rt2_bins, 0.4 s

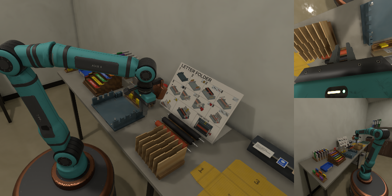R 352 -296 185, 0 1 -100, 15 99 1, 20. Camera -162 -809 802, 58 56 -59, 72 -69 6

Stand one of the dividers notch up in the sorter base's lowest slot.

0 127 110 99 128 128 127 208
